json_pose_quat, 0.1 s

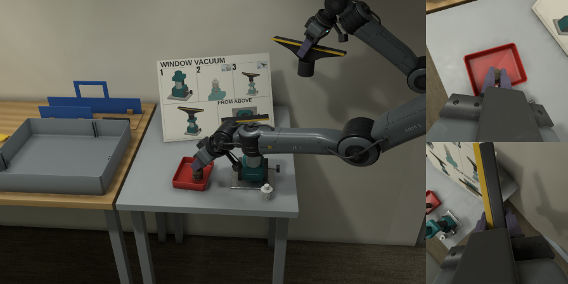R 647 -133 313, 45 0 -89, 0 -100 0, 38. L 758 336 58, 62 -1 -79, -2 -100 0, 14. Camera 16 1157 878, 53 -64 -55, -79 -62 -3
{"right": {"position": [0.647, -0.133, 0.313], "rotation": [0.000, -0.972, 0.001, -0.233], "gripper": 0.038}, "left": {"position": [0.758, 0.336, 0.058], "rotation": [0.004, 0.945, -0.008, 0.326], "gripper": 0.014}}

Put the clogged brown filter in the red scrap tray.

{"right": {"gripper": 0.028}, "left": {"position": [0.758, 0.335, 0.058], "rotation": [0.004, 0.946, -0.009, 0.325], "gripper": 0.044}}
